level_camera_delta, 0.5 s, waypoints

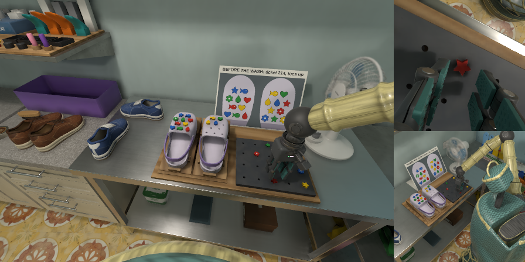R 291 539 377, 0 100 0, -100 0 1, 35. Base. Camera 613, 0 67 74, 100 0 0

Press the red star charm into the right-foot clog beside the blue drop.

R499500501 B500500500
